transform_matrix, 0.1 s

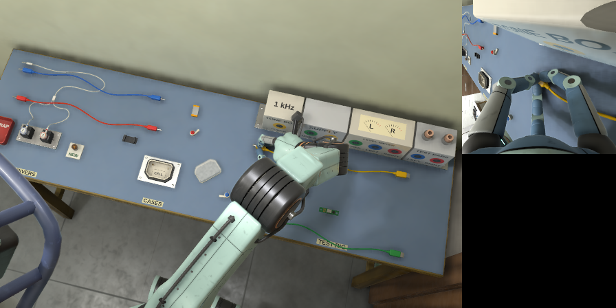R 518 -61 16, 15 69 -71, -14 -70 -70, 3, tips 0 -6 144, 10 3 145, -12 3 145. Base. Camera 35 -135 1323, 31 11 -94, 34 -94 1
matrix: 0.979 -0.138 0.148 0.518 -0.202 -0.696 0.689 -0.061 0.008 -0.705 -0.710 0.016; gripper: 0.003; thumb: 0.000 -0.006 0.144; index: 0.010 0.003 0.145; middle: -0.012 0.003 0.145
base: 0.000 0.000 0.000

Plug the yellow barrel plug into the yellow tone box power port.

matrix: 0.968 -0.164 0.190 0.520 -0.250 -0.683 0.686 -0.063 0.017 -0.712 -0.702 0.027; gripper: 0.021; thumb: 0.000 0.013 0.131; index: -0.018 -0.009 0.124; middle: 0.019 -0.010 0.122
